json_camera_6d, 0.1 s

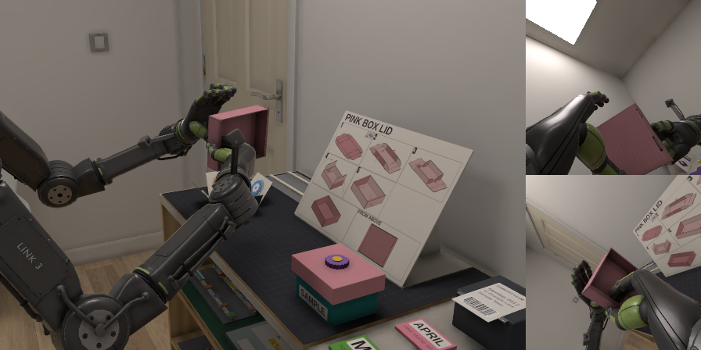R -98 -59 1076, -66 -35 67, 75 -21 63, 1, tips 15 40 124, 24 56 125, 6 57 125, -10 43 56, -22 42 51. L -86 -102 1135, 66 39 -64, -11 89 43, 96, tips 15 27 114, 21 -120 114, 4 -122 116, -13 -122 112, -28 -115 94. Base. Camera 1362, 0 -95 -32
{"right": {"position": [-0.098, -0.059, 1.076], "rotation": [0.080, -0.915, -0.395, 0.747, -0.207, 0.631], "gripper": 0.001, "thumb": [0.015, 0.040, 0.124], "index": [0.024, 0.056, 0.125], "middle": [0.006, 0.057, 0.125], "ring": [-0.010, 0.043, 0.056], "little": [-0.022, 0.042, 0.051]}, "left": {"position": [-0.086, -0.102, 1.135], "rotation": [-0.746, 0.213, -0.631, -0.112, 0.894, 0.434], "gripper": 0.096, "thumb": [0.015, 0.027, 0.114], "index": [0.021, -0.120, 0.114], "middle": [0.004, -0.122, 0.116], "ring": [-0.013, -0.122, 0.112], "little": [-0.028, -0.115, 0.094]}, "base": [0.000, 0.000, 0.000]}

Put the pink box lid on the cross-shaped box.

{"right": {"position": [-0.098, -0.066, 1.074], "rotation": [0.116, -0.891, -0.440, 0.741, -0.217, 0.635], "gripper": 0.000, "thumb": [0.017, 0.057, 0.116], "index": [0.022, 0.047, 0.122], "middle": [0.006, 0.048, 0.121], "ring": [-0.010, 0.043, 0.056], "little": [-0.021, 0.041, 0.051]}, "left": {"position": [-0.086, -0.102, 1.135], "rotation": [-0.746, 0.213, -0.631, -0.112, 0.894, 0.434], "gripper": 0.096, "thumb": [0.015, 0.028, 0.113], "index": [0.021, -0.121, 0.114], "middle": [0.004, -0.122, 0.116], "ring": [-0.013, -0.121, 0.112], "little": [-0.029, -0.117, 0.092]}, "base": [0.000, 0.000, 0.000]}
